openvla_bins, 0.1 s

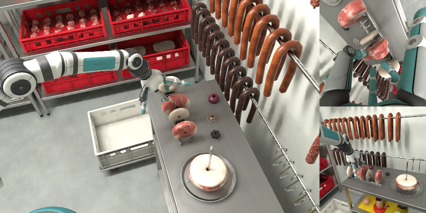R 21 -55 1324, 51 49 71, -24 -71 66, 44, tips 0 -30 146, 113 -37 129, 18 24 146, -18 24 146, -113 -37 129. Base. Camera 1163, -6 -64 -77

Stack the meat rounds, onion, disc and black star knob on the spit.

128 128 129 130 128 128 72 128 128 128 128 128 128 128 128 128 128 128 128 128 128 128 128 128 128
